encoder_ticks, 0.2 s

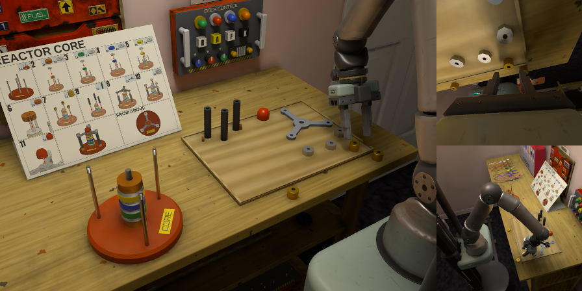R joints 14 26 -9 117 -1 65 -10, 350 -142 917, -46 11 -88, -24 -97 0, 43. Torso joints 500. Base. Camera -211 582 1479, 70 -42 -58, -51 -86 1
2211,2340,1943,3383,2040,2788,1939,43,500,0,0,2048

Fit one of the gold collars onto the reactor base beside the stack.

2211,2348,1943,3385,2041,2778,1939,43,500,0,0,2048
